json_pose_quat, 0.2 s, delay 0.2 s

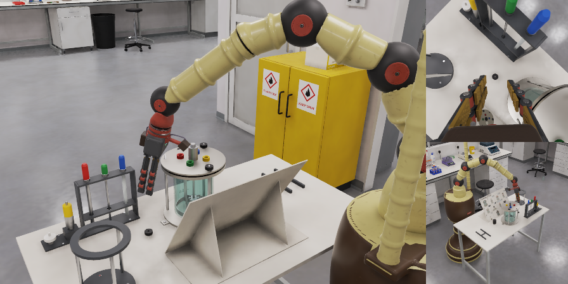R 605 464 193, 19 15 -97, 71 -71 3, 44. Base. Camera -375 920 810, 74 -53 -41, -58 -82 1
{"arm": {"position": [0.605, 0.464, 0.193], "rotation": [0.032, -0.916, -0.383, -0.117], "gripper": 0.044}, "base": [0.000, 0.000, 0.000]}

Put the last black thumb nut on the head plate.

{"arm": {"position": [0.606, 0.471, 0.096], "rotation": [-0.001, -0.906, -0.423, 0.003]}}
